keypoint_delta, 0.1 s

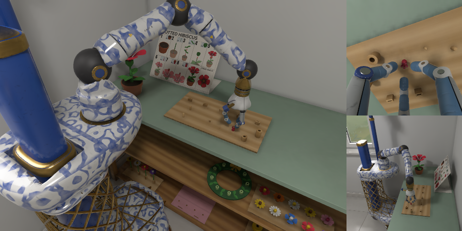R 274 612 745, 0 100 0, -17 0 99, 29, tips 0 -23 146, 19 11 146, -20 11 147. Camera 669, 0 61 79, 100 0 0

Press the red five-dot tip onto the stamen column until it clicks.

R499519500501500505502500496t500500500i499500500m501500500
